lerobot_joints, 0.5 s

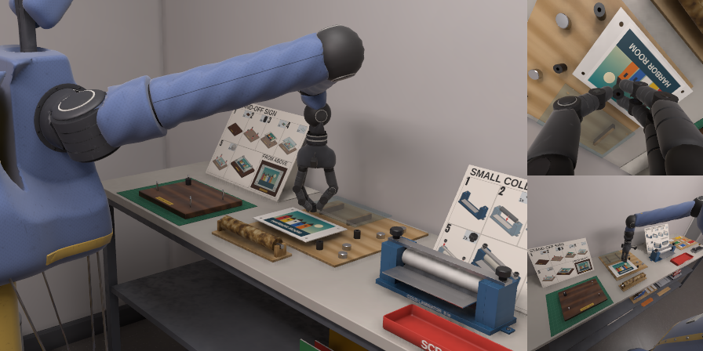R joints 114 41 -121 105 -71 13 26, 763 -277 94, 0 -1 -100, -57 82 -1, 7, tips 0 -14 177, 15 16 179, -15 14 178. Torso joints 693. Camera -678 -1639 766, 64 71 -29, 74 -67 1
{"j1.pos": 114.2, "j2.pos": 41.0, "j3.pos": -121.4, "j4.pos": 105.0, "j5.pos": -71.2, "j6.pos": 13.0, "j7.pos": 26.3, "grip.pos": 4, "thumb_x.pos": 0.0, "thumb_y.pos": -14.4, "thumb_z.pos": 177.1, "index_x.pos": 15.2, "index_y.pos": 16.1, "index_z.pos": 178.8, "middle_x.pos": -15.2, "middle_y.pos": 13.7, "middle_z.pos": 178.5, "t1.pos": 692.5}

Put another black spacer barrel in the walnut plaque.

{"j1.pos": 112.0, "j2.pos": 30.2, "j3.pos": -116.2, "j4.pos": 106.8, "j5.pos": -70.6, "j6.pos": 13.6, "j7.pos": 39.7, "grip.pos": 0, "thumb_x.pos": 0.0, "thumb_y.pos": -8.3, "thumb_z.pos": 175.0, "index_x.pos": 15.2, "index_y.pos": 11.2, "index_z.pos": 177.3, "middle_x.pos": -15.2, "middle_y.pos": 8.9, "middle_z.pos": 176.7, "t1.pos": 693.2}
